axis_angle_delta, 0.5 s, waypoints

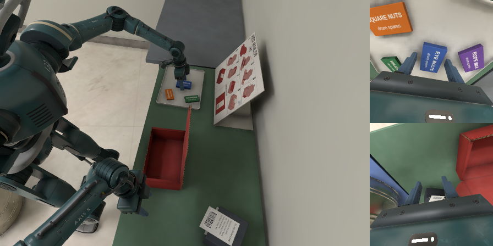R 465 -226 146, 34 -1 -94, -2 100 -1, 50. L 520 468 21, 21 -1 -98, 5 100 0, 69. Base. Camera 549 -448 867, 1 61 -79, 99 10 8

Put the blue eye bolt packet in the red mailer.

right position: 0.0 0.0 0.0
left position: 0.0 0.0 0.0; gripper: 4.1
base: 0.0 0.0 0.0
